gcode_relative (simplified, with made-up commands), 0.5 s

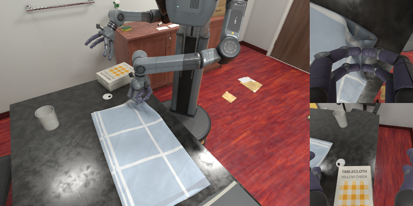R 366 -507 244, 66 -31 -69, -43 -91 0, 151, tips 22 -114 156, 22 114 160, -22 116 159, -22 -116 159. L 501 -141 64, 4 -3 -100, -91 42 -5, 0, tips 22 9 153, 22 -9 156, -22 -10 155, -22 9 154. Camera 1270 272 784, -70 -29 -65, -38 92 0

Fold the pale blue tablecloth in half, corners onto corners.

T2 G91 G1 X17.9 Y-0.5 Z9.7 A-1.2 B0.4 C4.7 S0.0
T2 M100 (thumb) 0.0 -1.0 -0.3
